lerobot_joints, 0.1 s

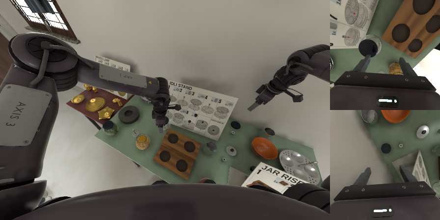R joints 123 67 -133 76 -73 12 58, 514 -528 1022, 13 -2 -99, -61 78 -10, 84. L joints 108 4 -127 91 -54 17 -96, 467 -1 927, 0 0 -100, -100 5 0, 84. Torso joints 781. Base. Head -3 51. Camera 132 -7 1485, 62 -3 -79, -5 -100 0
{"right_j1.pos": 122.9, "right_j2.pos": 67.5, "right_j3.pos": -132.8, "right_j4.pos": 75.7, "right_j5.pos": -73.4, "right_j6.pos": 12.5, "right_j7.pos": 58.4, "right_grip.pos": 76, "left_j1.pos": 107.8, "left_j2.pos": 3.8, "left_j3.pos": -126.5, "left_j4.pos": 90.9, "left_j5.pos": -54.2, "left_j6.pos": 17.0, "left_j7.pos": -96.2, "left_grip.pos": 76, "t1.pos": 781.0, "forward.pos": 0.0, "left.pos": 0.0, "turn_left.pos": 0.0, "pan.pos": -2.8, "tilt.pos": 51.5}

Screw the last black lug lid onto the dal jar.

{"right_j1.pos": 111.4, "right_j2.pos": 65.4, "right_j3.pos": -127.0, "right_j4.pos": 68.4, "right_j5.pos": -70.1, "right_j6.pos": 13.2, "right_j7.pos": 73.8, "right_grip.pos": 76, "left_j1.pos": 107.9, "left_j2.pos": 3.9, "left_j3.pos": -126.5, "left_j4.pos": 91.0, "left_j5.pos": -54.2, "left_j6.pos": 17.1, "left_j7.pos": -96.2, "left_grip.pos": 76, "t1.pos": 780.3, "forward.pos": 0.0, "left.pos": -0.1, "turn_left.pos": 0.0, "pan.pos": -2.8, "tilt.pos": 51.5}
